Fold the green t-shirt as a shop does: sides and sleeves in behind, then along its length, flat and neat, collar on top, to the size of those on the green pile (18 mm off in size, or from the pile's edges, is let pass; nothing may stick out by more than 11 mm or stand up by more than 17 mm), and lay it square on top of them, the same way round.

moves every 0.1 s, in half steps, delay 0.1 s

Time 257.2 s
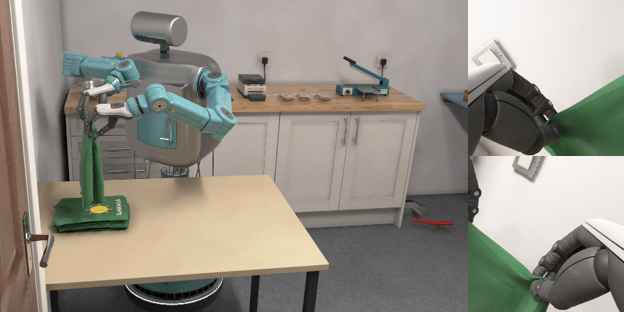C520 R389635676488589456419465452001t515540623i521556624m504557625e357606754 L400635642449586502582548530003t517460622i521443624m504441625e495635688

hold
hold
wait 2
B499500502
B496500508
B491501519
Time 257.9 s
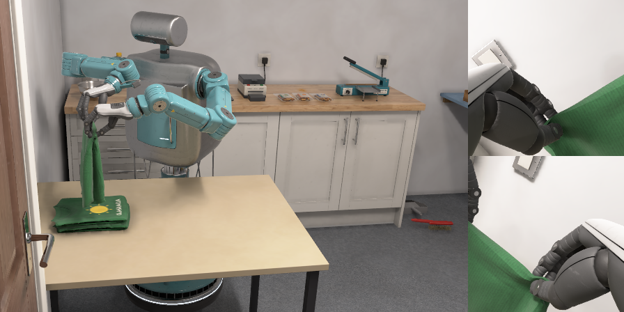C520 R390635676488589456420466451001t515540623i521556624m504556624e358606754 L401635642449586502582548531003t517460622i521443624m504441625e496636689

R501498501 B485502531
B480502543
B475502553
B471502561
B467502567
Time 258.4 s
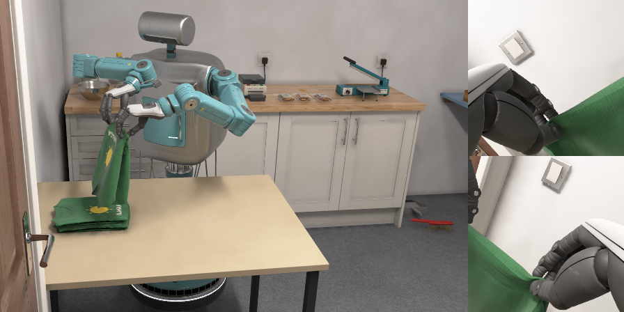C520 R416635678495589455428466440001t516540623i521556624m504556624e375606749 L432635646449586494577548543003t517460622i521443624m504441625e522636709

B465502572
B464502576
B464502577
B464502576
B465502573
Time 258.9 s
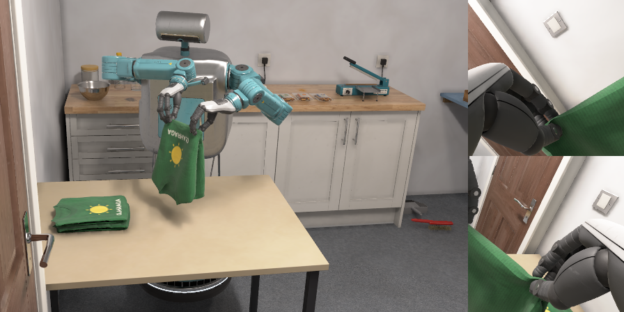C520 R463635691508589455447465422001t516540623i521556624m504556624e404606748 L488635665453586480562548562003t516460622i521443624m504441625e556636752

B467502568
B471502562
B475502554
B479502544
B484502533
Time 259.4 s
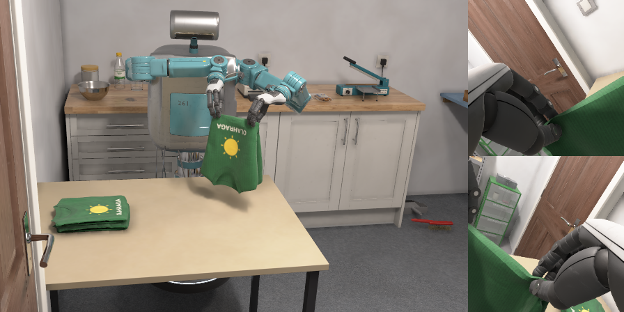C520 R498635713518589458467465412001t516540623i521556624m504556624e426606754 L529635693459586469545548575003t516460622i521443624m504441625e574636791

B490501522
B495500510
hold
hold
hold
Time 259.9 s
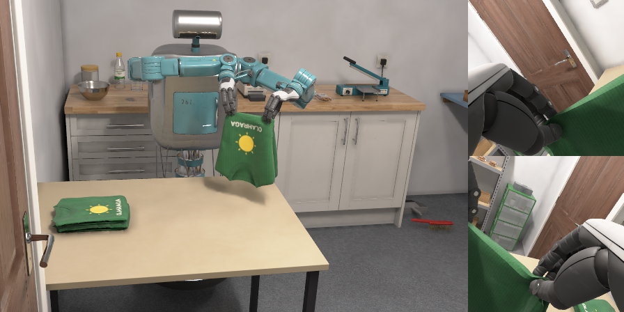C520 R505635719520589459472465410001t516540623i521556624m504556624e430606755 L537635701461586467541548577003t516460622i521443624m504441625e576636798

hold
hold
hold
hold
hold
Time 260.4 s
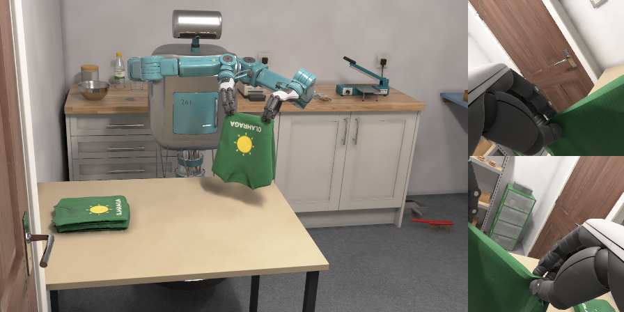C520 R505635719520589459472465410001t516540623i521556624m504556624e430606755 L537635701461586467541548577003t516460622i521443624m504441625e576635798

hold
hold
hold
hold
hold
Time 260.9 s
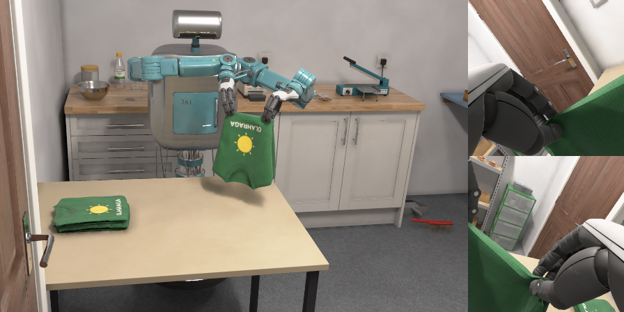C520 R506635719520589459472465410001t516540623i521556624m504556624e430606755 L537635701461586467541548577003t516460622i521443624m504441625e576635798

hold
hold
hold
hold
hold
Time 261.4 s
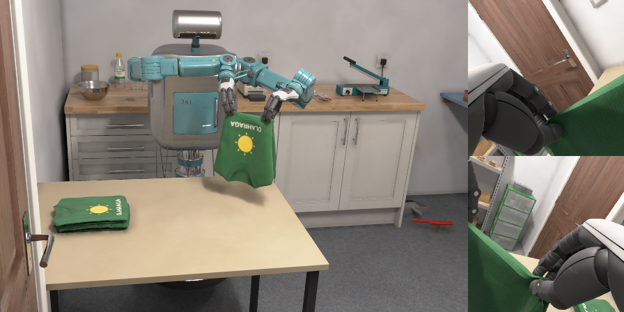C520 R506635719520589459472465410001t516540623i521556624m504556624e430606755 L537635701461586467541548577003t516460622i521443624m504441625e576635798

hold
hold
hold
hold
hold
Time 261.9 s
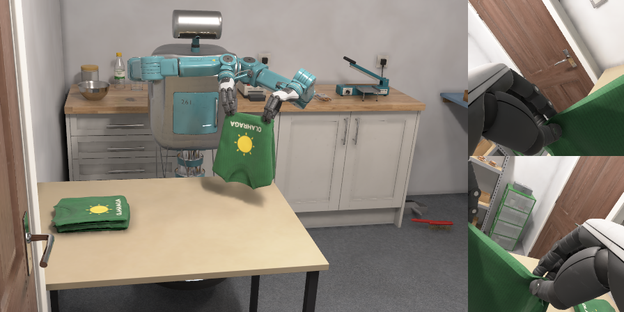C520 R506635719520589459472465410001t516540623i521556624m504556624e430606755 L537635701461586467541548577003t516460622i521443624m504441625e576635798

hold
hold
R491500502500498500500 L493500504501498499500
R481500504503496500500 L484500509504496499500
R474500505503494500500 L480500513504496499500
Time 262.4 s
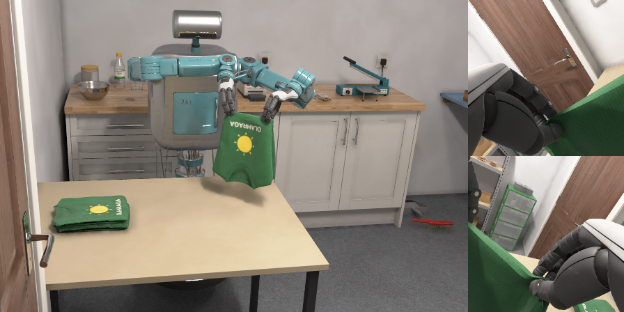C520 R504635719521589460473466410001t516540623i521556624m504556624e428606754 L535635702462587468540547579003t516460622i521443624m504441625e577635798

R473500506504494499500 L478500515504496499500
R473500506506494500500 L477500516504496499500
R470500506506494500500 L474498516506494497500
R467500506504492502500 L472498517506494497500t501490497
R466500507506492500500 L471500519506494497500
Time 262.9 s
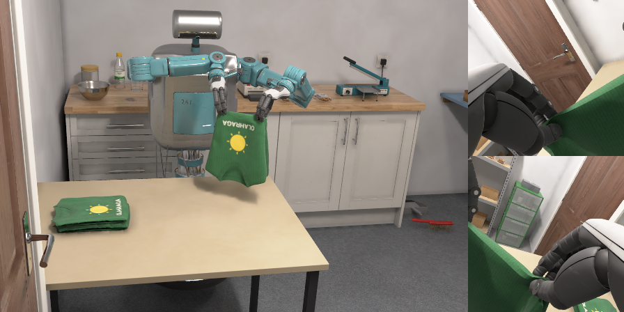C520 R496635721523591465479469407001t516540623i521556624m504556624e418607752 L529635706465589470537543582003t516460622i521443624m504441625e578635800

R466500510507492502500 L469500523509492498500
R464500511507490502500 L468500524509492498500m500504498
R461500511506490500500e448496497 L466498526509492498500
R460500513508490500500m500497499 L466500526509492498500
R461500514508490500500 L466500528510492496500
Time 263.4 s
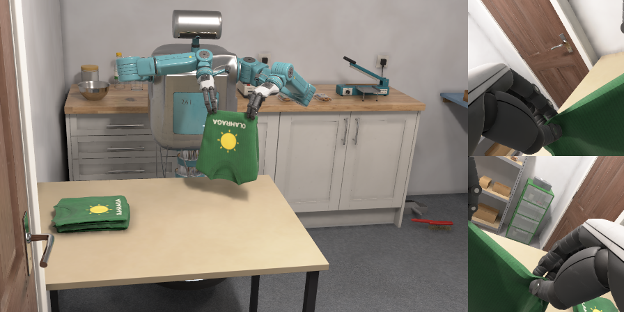C520 R487635724525593472487475404001t516540623i521556624m504556624e406607751 L521635712469591474532536588002t516460623i521443624m504442624e579633800

R463500516508490500500 L465500530510492496500
R461502517508488500500 L465500533510492496500
R461500517510488502500 L465502535511492498500
R464500520510488502500 L466500537511490498500
R465500521510488502500 L470500538511490498500
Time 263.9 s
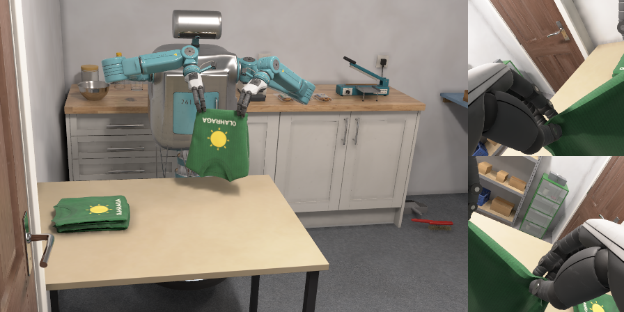C520 R477635729527595482497482402001t516540623i521556624m504556624e394608751 L512635721473594481526526593002t516460623i521443624m504442624e578631798

R468502524510488502500 L472500540513490496500
R471502524510488502500 L473502541514490498500
R475502526510486502500 L476500544514490498500e497482494
R476502527510486502500 L478502547514490498500e499482496
R482502530511486503500 L483502549514490498500
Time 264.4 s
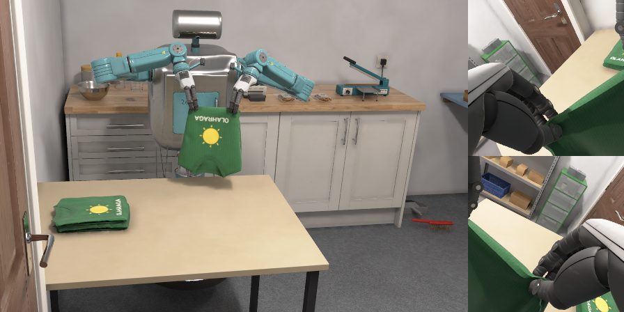C520 R470636736528596494509491401001t516540623i521556624m504556624e384610753 L506635733477597489518515597002t515460623i521443624m504442624e576627797

R486502532513486502500 L484502550514490498500
R487504536513486502500e480496508 L487502553514488498500
R487506539513486502500 L488504560516488499500
R487506545513484502500 L486508565516488499500
R488508546514482503500 L486508567516488499500
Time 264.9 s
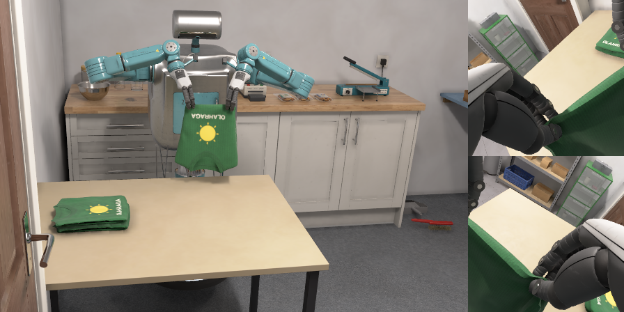C520 R466637747526596507522502402001t517540623i521556624m504556624e379610755 L503637748479598500507502600002t515460623i521443624m504442624e576624796

R488510546513482505500 L486510567517488498500
R490512545513484505500 L486512567518488499500
R491514544513486505500 L486514562517488501500e500478500
R491518541513488505500 L488516555517490501500e504470504
R493518534513492505500 L491516544516494499500e503478503
